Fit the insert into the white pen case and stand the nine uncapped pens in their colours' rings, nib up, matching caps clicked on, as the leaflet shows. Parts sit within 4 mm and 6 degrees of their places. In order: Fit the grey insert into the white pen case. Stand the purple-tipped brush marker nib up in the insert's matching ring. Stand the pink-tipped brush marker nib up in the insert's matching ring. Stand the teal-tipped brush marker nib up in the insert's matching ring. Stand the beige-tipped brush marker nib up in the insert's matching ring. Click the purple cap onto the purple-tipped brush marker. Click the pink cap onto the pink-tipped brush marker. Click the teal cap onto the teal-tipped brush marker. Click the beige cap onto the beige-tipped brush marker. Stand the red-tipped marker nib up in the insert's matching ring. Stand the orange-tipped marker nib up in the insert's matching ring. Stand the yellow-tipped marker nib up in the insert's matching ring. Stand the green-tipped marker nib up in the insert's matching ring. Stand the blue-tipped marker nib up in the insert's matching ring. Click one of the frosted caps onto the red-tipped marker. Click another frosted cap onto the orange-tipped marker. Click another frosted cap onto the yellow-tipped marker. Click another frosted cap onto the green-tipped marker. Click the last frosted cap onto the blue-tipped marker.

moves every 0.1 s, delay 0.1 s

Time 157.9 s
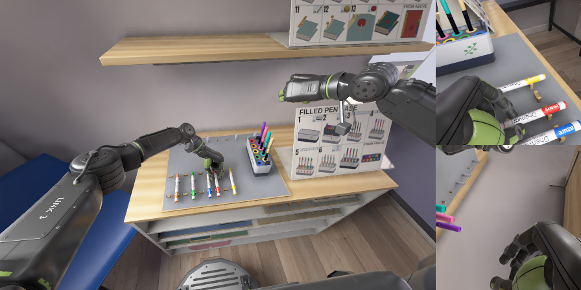C545 R561564373509559580401500512009t520527625i521561626m505539609r491534564l480535559e627551278 L498637341507588454401500485000t524464624i522441624m505463569r491466564l480464559e432572302

hold
L498486499501500500500
L498475500502501499500e492484503
L504473505508503498500
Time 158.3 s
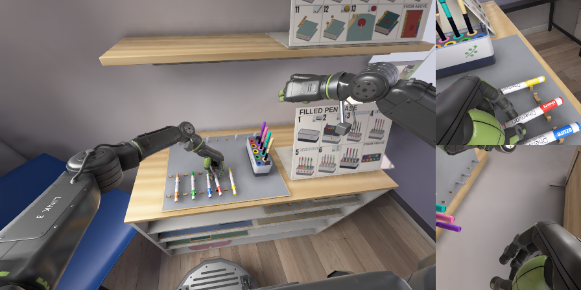C545 R561564373509559580401500512009t520527625i521561626m505539609r491534564l480535559e627551278 L498633341507589454401500485000t525464624i522442624m505463569r491466564l480464559e430571302

L511478508513506496500
L514481510516507495500
L515483511517507495500
L515484512517507495500
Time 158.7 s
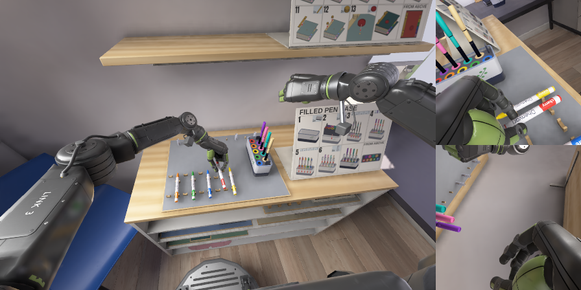C545 R561564373509559580401500512009t520527625i521561626m505539609r491534564l480535559e627551278 L502625346509595471400507494000t526464624i521442624m505463569r491466564l480464559e429565303

L515484511517507495500
L514485511517507495500
L514485511517507494500
L514485511517507494500e504495502
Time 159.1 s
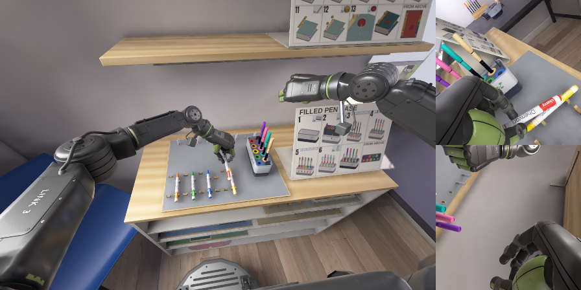C545 R561564373509559580401500512009t520527625i521561626m505539609r491534564l480535559e627551278 L509619352514599495401514507000t526464624i521442624m505463569r491466564l480464559e430563304

L514485510517507495500
L514484511517507495500
L514485511517507495500
L514486511516507495500
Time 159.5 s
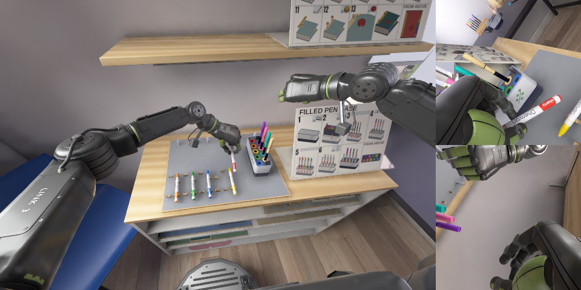C545 R561564373509559580401500512009t520527625i521561626m505539609r491534564l480535559e627551278 L516613358522596518404518522000t526464624i521442624m505463569r491466564l480464559e431562305

L514486511516507495500
L513486511517507495500
L513485512517507495500
L514486512517507495500
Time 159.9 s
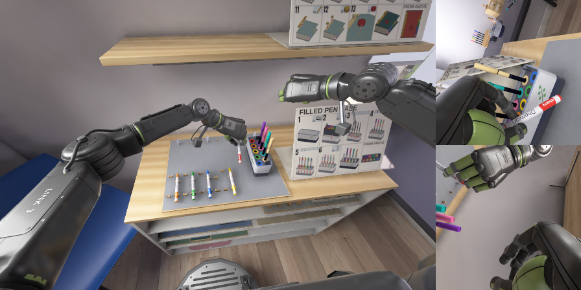C545 R561564373509559580401500512009t520527625i521561626m505539609r491534564l480535559e627551278 L522607365531587538408516536000t526464624i521442624m505463569r491466564l480464559e433563305

L514486512517506495500
L514487511517507495500e511503501
L513486511517507495500
L513486512517507495500
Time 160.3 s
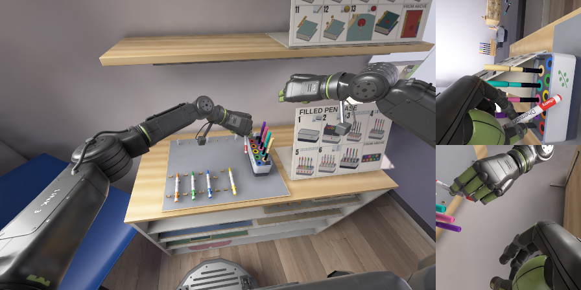C545 R561564373509559580401500512009t520527625i521561626m505539609r491534564l480535559e627551278 L529601371541573554414512549000t526464624i521442624m505463569r491466564l480464559e437564305

L514486512517507495500
L514488512517507495500e518504500
L513490512516507495500e519501500
L510500509513505496500e518504500
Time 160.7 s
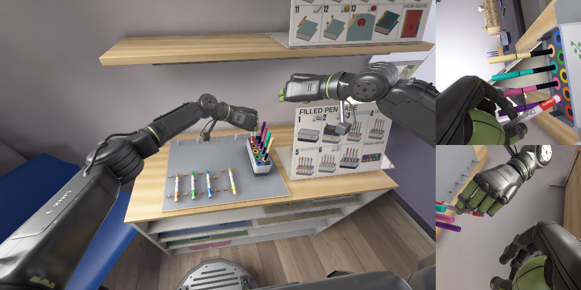C545 R561564373509559580401500512009t520527625i521561626m505539609r491534564l480535559e627551279 L535595377552555565420504560000t526464624i521442624m505463569r491466564l480464559e443566305

L506511506509503497500e514507498
L503510502505502498500e510504499
Le505500500
hold
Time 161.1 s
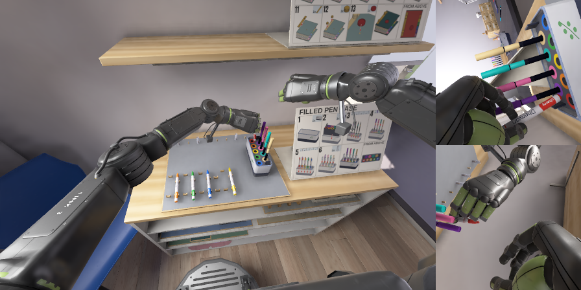C545 R561564373509559580401500512009t520527625i521561626m505539609r491534564l480535559e627551278 L538598380557546568423500564000t526464624i521442624m505463569r491466564l480464559e448568305

hold
hold
hold
L499501498505500506500
L499503498510500511500
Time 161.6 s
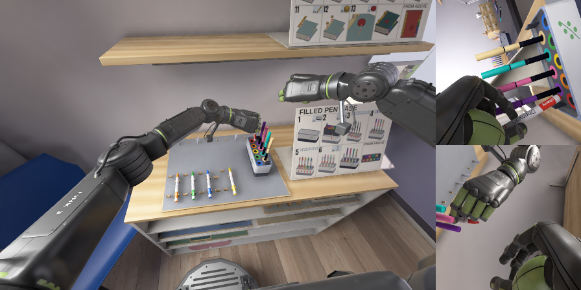C545 R561564373509559580401500512009t520527625i521561626m505539609r491534564l480535559e627551279 L538598380556546569423499564000t526464624i521442624m505463569r491466564l480464559e448568305

L499502498508500509500
L499500498
hold
hold
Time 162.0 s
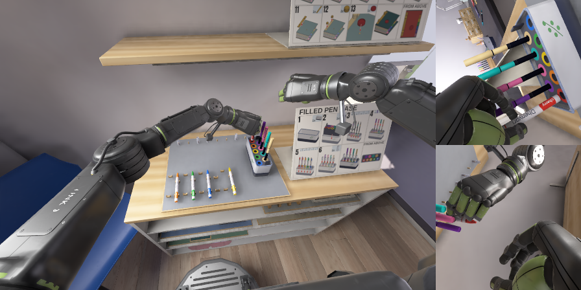C545 R561564373509559580401500512009t520527625i521561626m505539609r491534564l480535559e627551279 L538599380552545573424485563000t526464624i521442624m505463569r491466564l480464559e447565306

L499499498
L499501498
L499503498
L499504498
L500503498
L500503498
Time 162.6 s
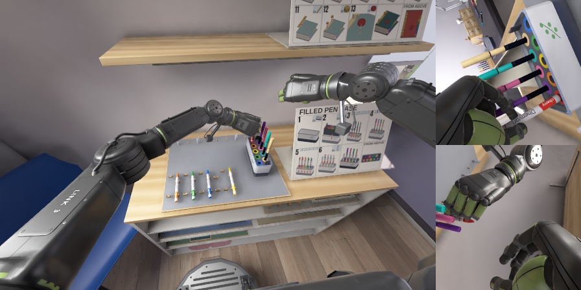C545 R561564373509559580401500512009t520527625i521561626m505539609r491534564l480535559e627551279 L538601380552545573424485563000t526464624i521442624m505463569r491466564l480464559e447566305

L499502498
hold
hold
hold
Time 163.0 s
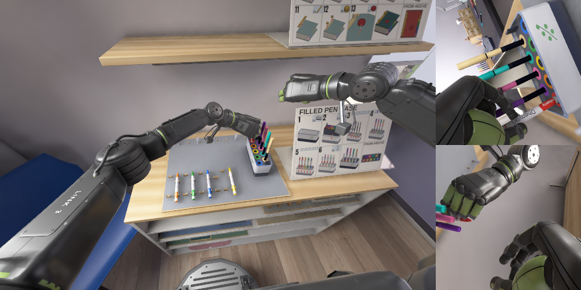C545 R561564373509559580401500512009t520527625i521561626m505539609r491534564l480535559e627551279 L538602380552545573424485563000t526464624i521442624m505463569r491466564l480464559e447567305

L500508499501500501500
L501517498501500502500
L501523498501500502500
L500524499
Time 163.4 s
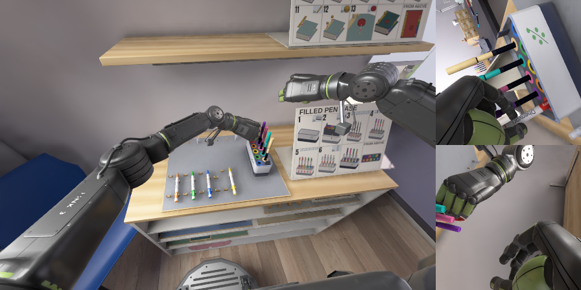C545 R561564373509559580401500512009t520527625i521561626m505539609r491534564l480535559e627551279 L539607380551546573424483563000t526464624i521442624m505463569r491466564l480464559e449569305

L499523498
L499518498
L499510499
L499503498
